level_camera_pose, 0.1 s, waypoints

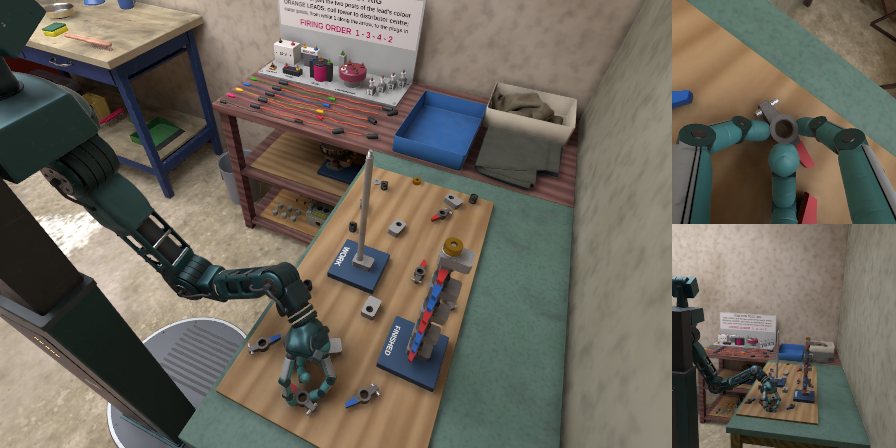R -60 822 279, -9 73 -67, -97 10 24, 29, tips 0 -24 145, 19 11 155, 19 -11 99. Base. Camera 842, 1 73 68, 100 -2 0
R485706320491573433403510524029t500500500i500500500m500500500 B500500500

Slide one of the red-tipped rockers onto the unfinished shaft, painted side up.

R487693325492573433403510523014t500503497i493496497
